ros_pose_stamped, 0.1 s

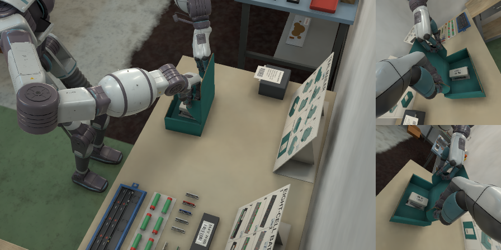R 669 -111 1001, 14 0 -99, 19 98 2, 0, tips 22 38 152, 29 54 152, 6 56 152. L 656 63 1001, 13 2 -99, -40 92 -4, 0, tips 20 -42 152, 29 -56 152, 6 -67 149. Base. Camera 1093 -1195 2352, -23 57 -79, 94 34 -3
right_pose: {position: {x: 0.6692, y: -0.1105, z: 1.0013}, orientation: {x: 0.099, y: 0.993, z: 0.005, w: 0.069}}
right_gripper: {position: 0.0000}
right_thumb: {thumb_x: 0.0220, thumb_y: 0.0378, thumb_z: 0.1521}
right_index: {index_x: 0.0294, index_y: 0.0541, index_z: 0.1519}
right_middle: {middle_x: 0.0058, middle_y: 0.0563, middle_z: 0.1523}
left_pose: {position: {x: 0.6558, y: 0.0626, z: 1.0014}, orientation: {x: -0.206, y: 0.976, z: -0.005, w: 0.066}}
left_gripper: {position: 0.0000}
left_thumb: {thumb_x: 0.0199, thumb_y: -0.0416, thumb_z: 0.1517}
left_index: {index_x: 0.0294, index_y: -0.0562, index_z: 0.1525}
left_middle: {middle_x: 0.0061, middle_y: -0.0669, middle_z: 0.1494}
base: {forward: 0.0000, left: 0.0000, turn_left: 0.000}

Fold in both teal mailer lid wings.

right_pose: {position: {x: 0.6620, y: -0.1079, z: 0.9978}, orientation: {x: 0.135, y: 0.985, z: 0.015, w: 0.110}}
right_thumb: {thumb_x: 0.0256, thumb_y: 0.0717, thumb_z: 0.1389}
right_index: {index_x: 0.0277, index_y: 0.0353, index_z: 0.1417}
right_middle: {middle_x: 0.0067, middle_y: 0.0504, middle_z: 0.1488}
left_pose: {position: {x: 0.6483, y: 0.0551, z: 0.9964}, orientation: {x: -0.257, y: 0.961, z: -0.010, w: 0.107}}
left_thumb: {thumb_x: 0.0261, thumb_y: -0.0723, thumb_z: 0.1393}
left_index: {index_x: 0.0281, index_y: -0.0362, index_z: 0.1417}
left_middle: {middle_x: 0.0061, middle_y: -0.0675, middle_z: 0.1496}
base: {forward: -0.0001, left: 0.0000, turn_left: 0.000}
